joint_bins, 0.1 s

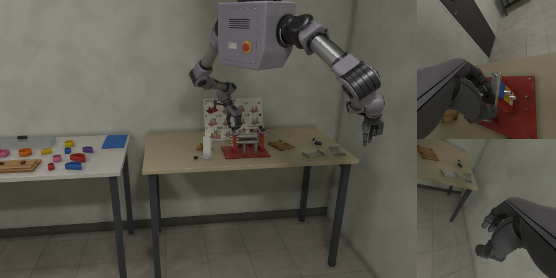R joints -45 62 126 27 -33 25, 321 -385 312, 0 0 -100, 94 34 0, 36, tips 15 21 125, 23 72 126, 5 72 125, -11 40 66, -27 38 59. L joints -7 42 77 82 -77 -102, 300 459 162, 0 0 -100, -13 99 0, 35, tips 15 -22 124, 23 -72 125, 5 -72 125, -11 -40 65, -27 -38 59. Torso joints 762. Base. Camera -1059 -1083 822, 57 75 -34, 80 -60 0

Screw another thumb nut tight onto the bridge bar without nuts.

128 128 128 128 128 128 95 128 128 128 128 128 128 128 128 128 128 128 128 128 128 128 128 128 128 128 128 128 93 128 128 128 128 128 128 128 128 128 128 128 128 128 128 128 128 128 128 128
